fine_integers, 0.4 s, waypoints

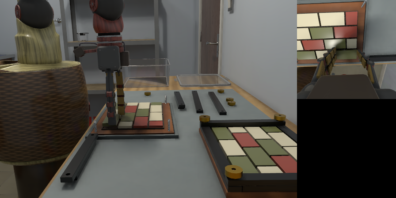R 242 -430 57, 0 -1 -100, -30 -95 1, 75. Camera 140 -1132 268, 26 93 -24, 96 -28 -3
24207,-43039,5746,30983,-4817,75,7476

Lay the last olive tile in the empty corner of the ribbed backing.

24267,-43056,5269,30981,-4768,103,6254
